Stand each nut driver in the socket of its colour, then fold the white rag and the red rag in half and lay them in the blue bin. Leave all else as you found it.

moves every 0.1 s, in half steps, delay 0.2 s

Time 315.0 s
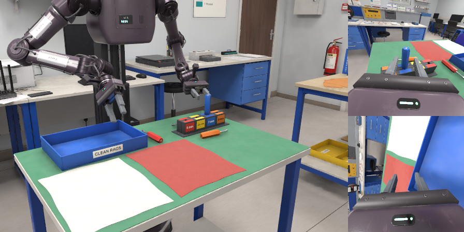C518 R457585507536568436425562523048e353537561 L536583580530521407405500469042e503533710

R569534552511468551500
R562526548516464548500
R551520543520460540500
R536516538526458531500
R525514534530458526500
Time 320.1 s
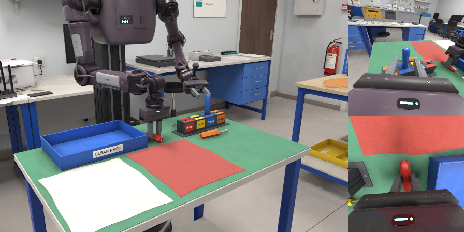C518 R484613531500600500421500438025e408560581 L536583580530521407405500469042e503533710

R506440505490492492500
R513442508483484485500
R522450511475476478500
R527456515469472475500
R532458515468470474500
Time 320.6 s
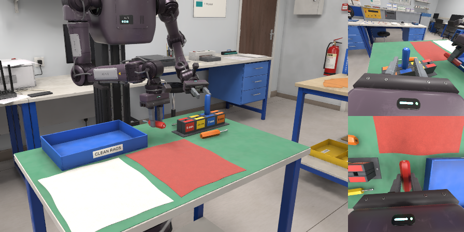C518 R488599533511599487429499430025e402560581 L536583580530521407405500469042e503533710

R533458516468470471500
R535456520468470471500
R532460522470470470500
R531466520476472468500e451444386
R528472520484476462500e458444410
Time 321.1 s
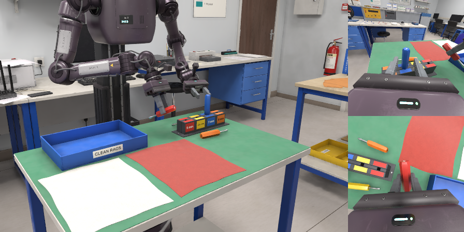C518 R497587538542584466450490414025e384553559 L536583580530521407405500469042e503533710

R525478519491478458500
R524478520493478458500
R525478519493478458500
R525478519495480457500
R522480519494480456500
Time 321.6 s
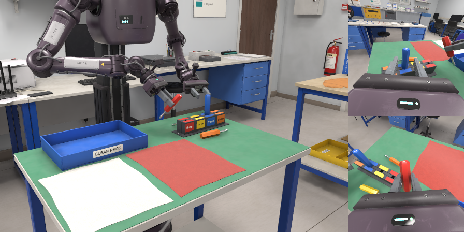C518 R505581544576558471467496406025e374542545 L536583580530521407405500469042e503533710

R522478521494478456500
R520478523495478457500
R519476524495480457500
R520478523496480459500
R522488519498482465500
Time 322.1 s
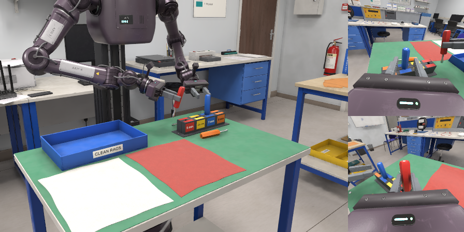C518 R511576549597521486486500401025e372542546 L536583579530521407405500469042e503533710

R522498514496486473500
R518504509497494485500
R515508504500498493500
R508506502
hold
